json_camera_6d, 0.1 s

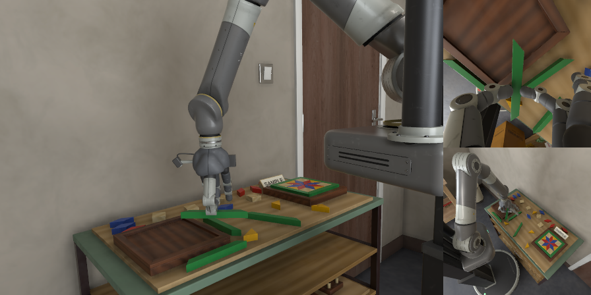R -21 170 883, 5 99 15, 12 -16 98, 12, tips 0 -20 158, 30 111 168, 0 15 160, -30 110 167. Base. Camera 1182, -5 -99 -14
{"arm": {"position": [-0.021, 0.170, 0.883], "rotation": [-0.992, 0.029, 0.126, 0.120, -0.156, 0.980], "gripper": 0.012, "thumb": [0.000, -0.020, 0.158], "index": [0.030, 0.111, 0.168], "middle": [0.000, 0.015, 0.160], "ring": [-0.030, 0.110, 0.167]}, "base": [0.000, 0.000, 0.000]}

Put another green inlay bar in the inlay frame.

{"arm": {"position": [-0.051, 0.178, 0.841], "rotation": [-0.974, 0.077, -0.213, -0.222, -0.138, 0.965], "gripper": 0.000, "thumb": [0.000, -0.018, 0.157], "index": [0.030, 0.111, 0.167], "middle": [0.000, 0.013, 0.159], "ring": [-0.030, 0.110, 0.167]}, "base": [0.000, 0.000, 0.000]}
